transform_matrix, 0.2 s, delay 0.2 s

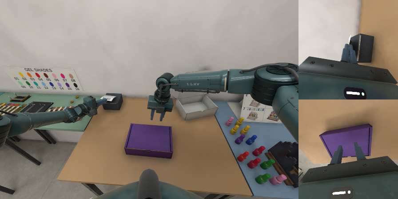R 505 -38 984, -2 13 -99, -6 -99 -13, 36. L 682 284 949, 80 -56 -22, -19 11 -98, 0. Base. Head 0 40. Camera 114 0 1434, 77 0 -64, 0 -100 0
right matrix: 0.998 -0.058 -0.021 0.505 -0.055 -0.990 0.132 -0.038 -0.029 -0.130 -0.991 0.984; gripper: 0.036
left matrix: -0.568 -0.187 0.802 0.682 -0.823 0.111 -0.557 0.284 0.015 -0.976 -0.217 0.949; gripper: 0.000
base: 0.000 0.000 0.000
head: -0.002 0.699

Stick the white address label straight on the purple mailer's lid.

right matrix: 0.998 -0.058 -0.021 0.505 -0.054 -0.990 0.131 -0.038 -0.028 -0.130 -0.991 0.985
left matrix: -0.577 -0.155 0.802 0.614 -0.817 0.088 -0.570 0.221 0.018 -0.984 -0.178 0.966
